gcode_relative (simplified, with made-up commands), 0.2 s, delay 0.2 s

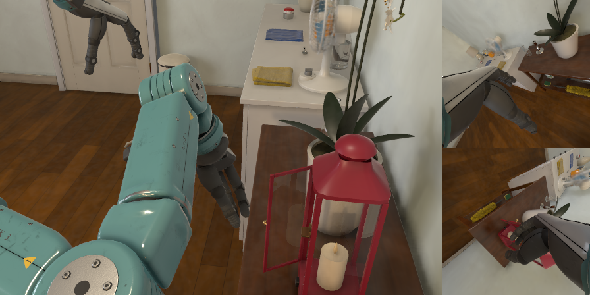R 393 -448 283, -7 -58 -81, 81 44 -38, 25, tips 15 26 125, 24 65 126, 6 66 126. L 467 -72 421, 0 0 -100, -100 0 0, 96, tips 15 12 123, 21 -106 124, 4 -106 125. Camera -4 -759 713, 64 56 -52, 65 -76 0

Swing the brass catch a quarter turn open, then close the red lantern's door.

T1 G91 G1 X9.2 Y0.8 Z-10.5 A-5.3 B2.5 C5.4 S21.8
T1 M100 (thumb) -0.5 -2.9 1.3
T1 M100 (index) 0.0 2.7 0.5
T1 M100 (middle) 0.0 1.7 0.5
